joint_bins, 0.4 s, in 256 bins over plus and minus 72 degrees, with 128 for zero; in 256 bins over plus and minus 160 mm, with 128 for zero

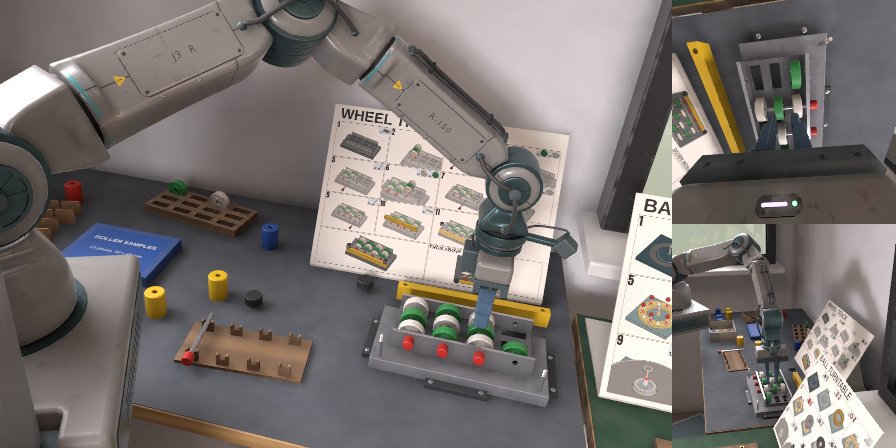R joints 57 68 -43 77 51 55 4, 155 -610 85, 1 -1 -100, -90 44 -1, 20. Torso joints 600. Base. Camera -526 -219 648, 85 -20 -50, -19 -98 7

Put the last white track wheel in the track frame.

104 119 128 153 133 117 136 47 127 128 128 128
